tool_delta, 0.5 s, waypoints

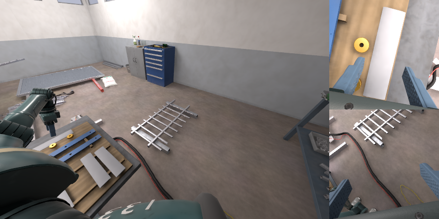R 473 252 89, -28 70 65, 93 5 36, 110. L -622 460 405, -19 95 -26, -79 1 61, 62. Base. Camera 540, 0 61 79, 100 0 0

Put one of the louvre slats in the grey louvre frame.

R500499500 L543501563500500500500 B500500500
